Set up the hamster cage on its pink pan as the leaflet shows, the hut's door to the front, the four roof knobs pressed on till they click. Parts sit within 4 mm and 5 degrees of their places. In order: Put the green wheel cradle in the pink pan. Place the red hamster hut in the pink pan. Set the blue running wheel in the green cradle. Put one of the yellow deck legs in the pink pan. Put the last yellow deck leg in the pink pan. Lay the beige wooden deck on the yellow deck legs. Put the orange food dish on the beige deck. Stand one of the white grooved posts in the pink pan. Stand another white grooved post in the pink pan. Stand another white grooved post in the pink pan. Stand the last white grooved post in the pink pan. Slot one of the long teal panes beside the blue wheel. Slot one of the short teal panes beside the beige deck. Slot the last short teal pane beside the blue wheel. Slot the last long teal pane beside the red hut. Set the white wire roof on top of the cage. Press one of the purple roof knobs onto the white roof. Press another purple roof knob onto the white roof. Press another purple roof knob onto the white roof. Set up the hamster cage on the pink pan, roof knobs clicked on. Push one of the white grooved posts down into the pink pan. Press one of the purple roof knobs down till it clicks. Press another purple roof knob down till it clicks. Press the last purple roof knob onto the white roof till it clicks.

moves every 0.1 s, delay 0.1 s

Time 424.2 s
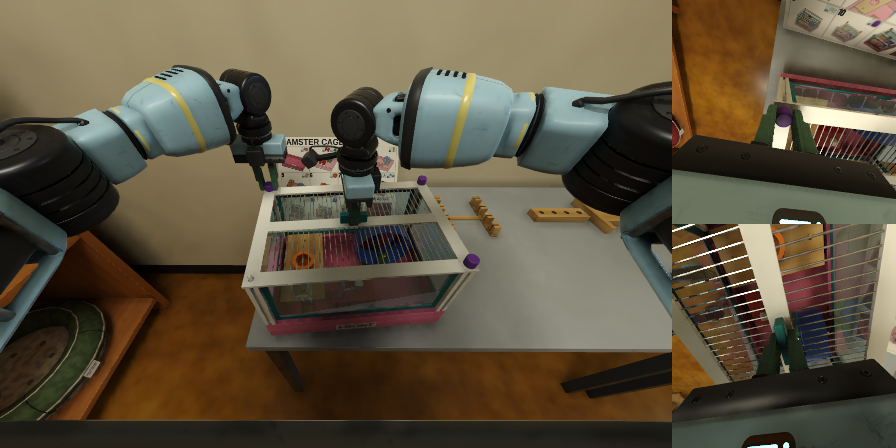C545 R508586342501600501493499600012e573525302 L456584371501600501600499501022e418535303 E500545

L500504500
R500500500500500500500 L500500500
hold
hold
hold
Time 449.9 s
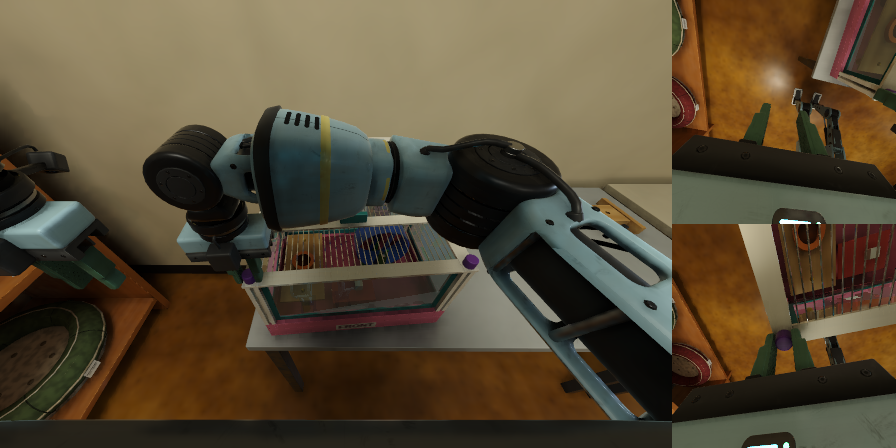C545 R461586306499600500600501507022e538536302 L415569295501600502600499501038e356535247 E500545

R500511500
hold
R501507500
R501503501
R501501501
R500500500
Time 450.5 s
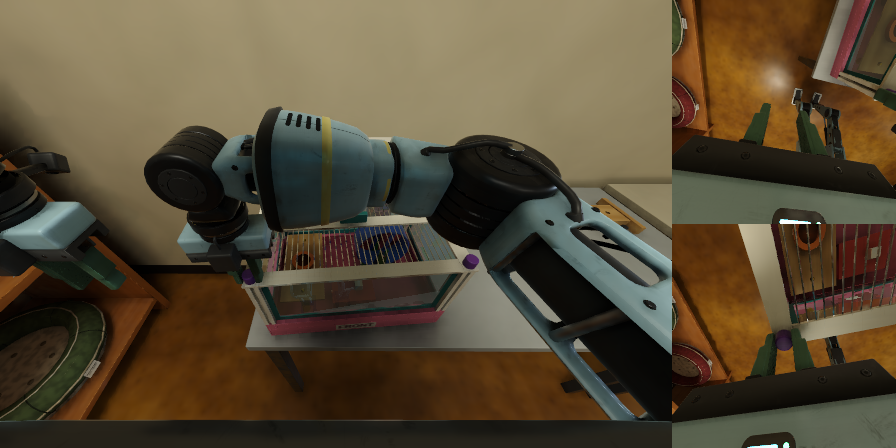C545 R461586306499600500600501507022e538536302 L415570295501600502600499501038e356535247 E500545

hold
hold
hold
R501500500500500500516
hold
hold
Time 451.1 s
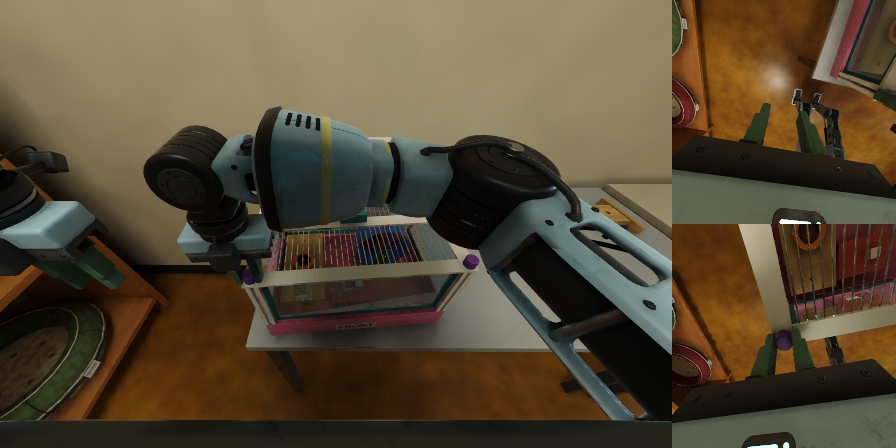C545 R461586306499600500600501507030e538536302 L415569295501600502600499501038e356535247 E500545

hold
hold
hold
R500495500 L500500500500500500540
R500486500 L500500500500500500540
R503476500 L500500500500500500540
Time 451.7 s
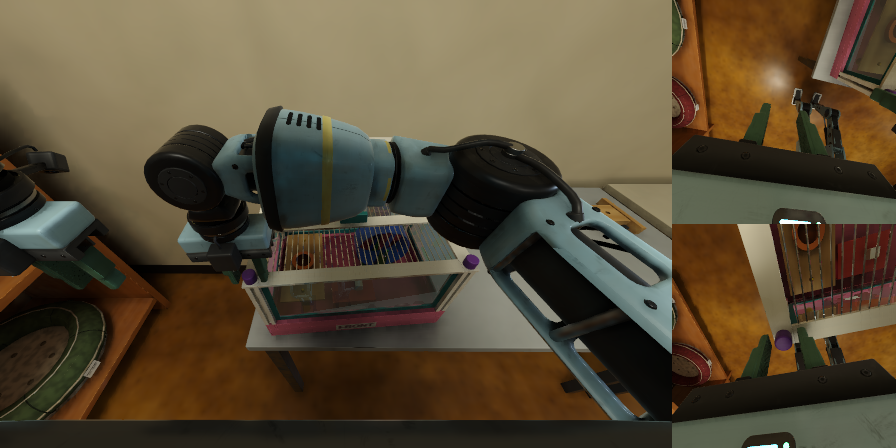C545 R461585306500600500600500507038e538535301 L415569295501600502600499501047e356535247 E500545

R509467499 L500500500500500500540
R522469498 L500500500500500500540
R538482496e536489506 L500500500500500500527
R549493496500501500540e547495507
R553496496500502499540e550500505
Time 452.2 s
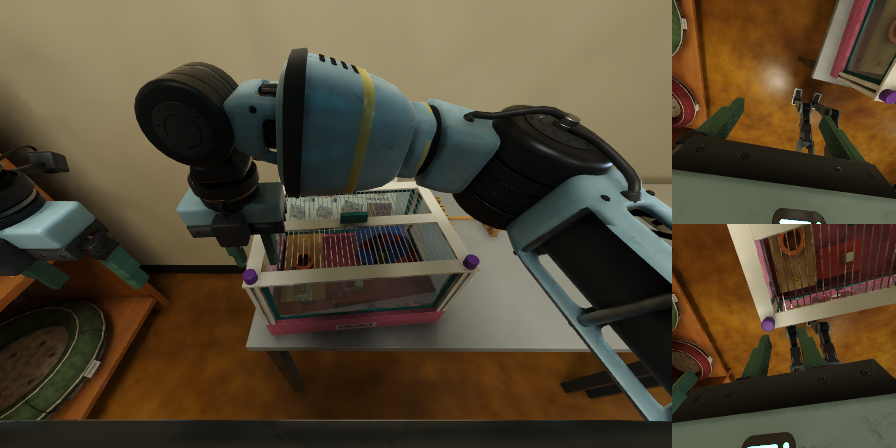C545 R473572305499600500600501507040e553529304 L415569295501600502600499501110e357535247 E500545

R552496495500501499540e550502502
R551496495499501500540e550500498
R552497495499501500534
R552496495500501499500
R552496495500501499500
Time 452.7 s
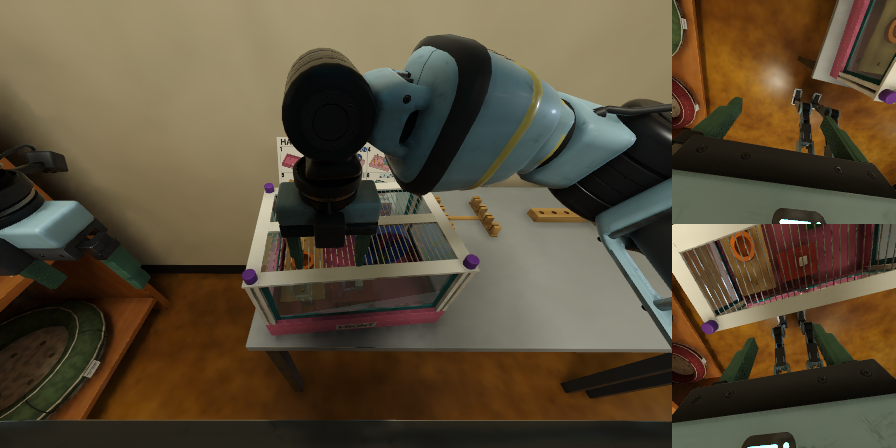C545 R502569302499600501600501505087e580530302 L415569295501600502600499501110e356535247 E500545

R551496495e550492482
R551497495499501499500e551488477
R551496495
R551496495499501500500
R551496495500501500500
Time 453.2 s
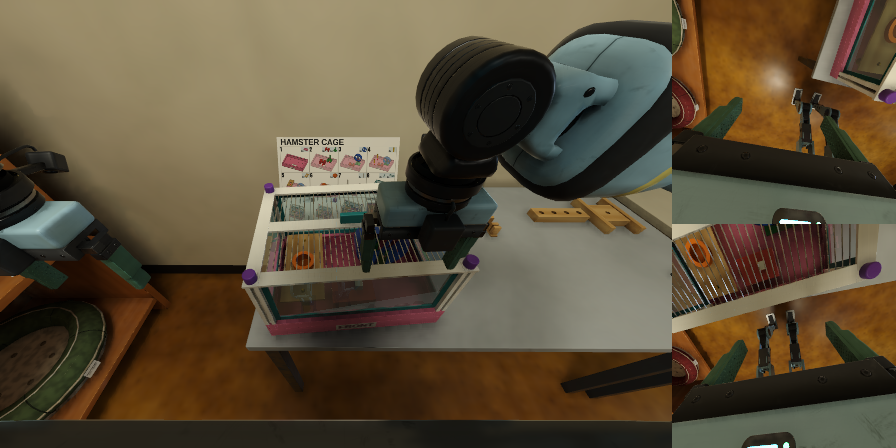C545 R530567299499600501600501504110e608528290 L415569295501600502600499501110e356535247 E500545

R551496496500501499500
R551496495500501499500
R551496495
R551496495500501500500
R550496496499502500500e529505458
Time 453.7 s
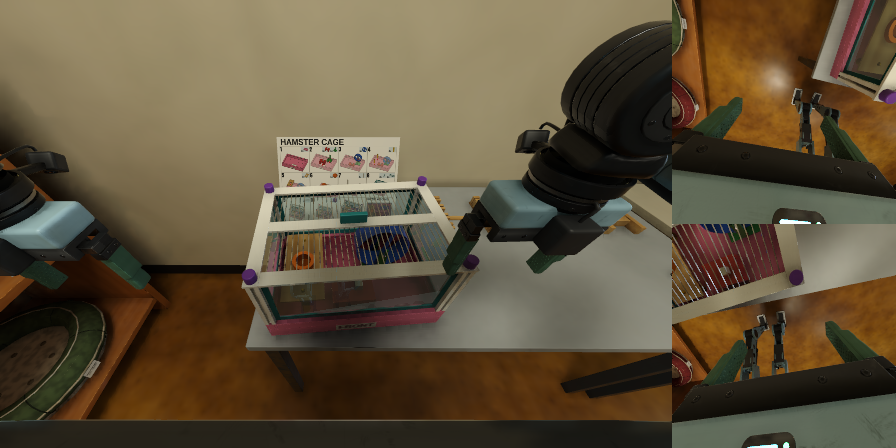C545 R558564297499600501600501502110e629533269 L415569295501600502600499501110e356535247 E500545

R548496496
R541496496500501499500
R530497497
R518498499
R508500500
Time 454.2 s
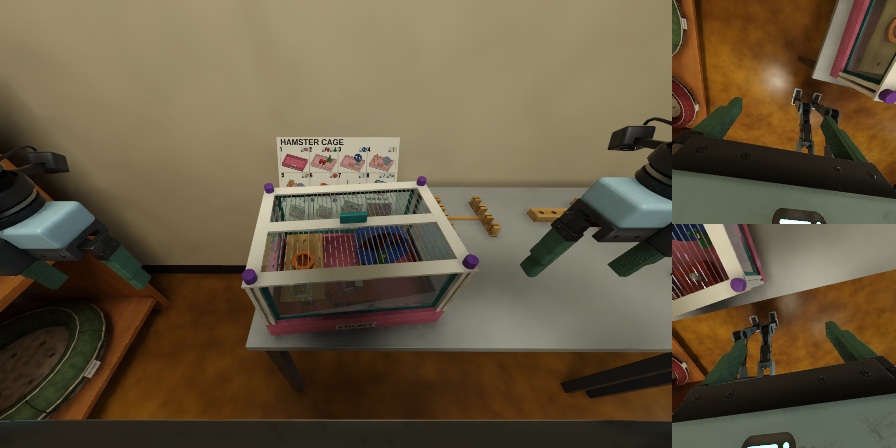C545 R580563295499600500600501500110e639536253 L415569295501600502600499501110e356535247 E500545

hold
R500500500
hold
hold
hold
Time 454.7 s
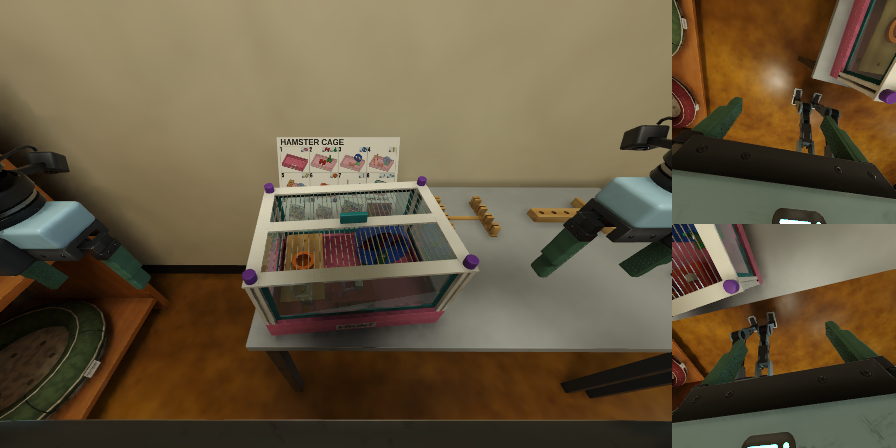C545 R581563295500600500600500500110e639536252 L415569295501600502600499501110e356535247 E500545

hold
hold
hold
hold
hold
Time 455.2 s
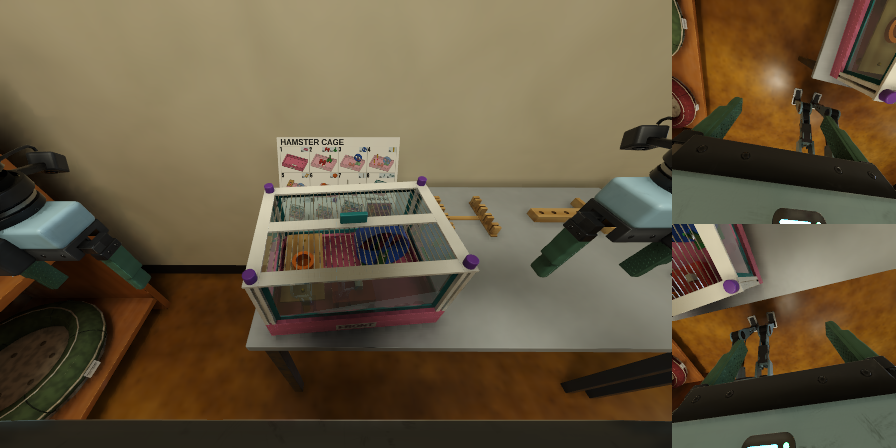C545 R581563295500600500600500500110e639536252 L415569295501600502600499501110e356535247 E500545

done
